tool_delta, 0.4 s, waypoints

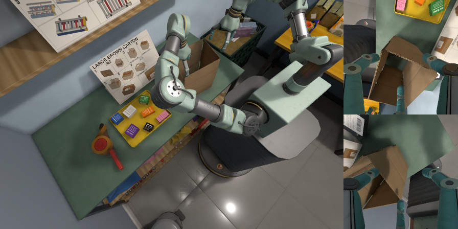R 241 668 727, -20 97 -12, 85 12 -52, 104, tips 0 -60 146, 52 30 146, -52 30 146. L 17 659 565, 5 100 6, -99 5 10, 104, tips 0 60 147, 52 -30 146, -52 -30 146. Base. Camera 1782, -4 91 40, 100 5 0

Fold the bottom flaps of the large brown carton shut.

R500499500500500500501t500500500i500500500m500500500 L499483502494507490501t500500500i500500500m500500500 B500500500
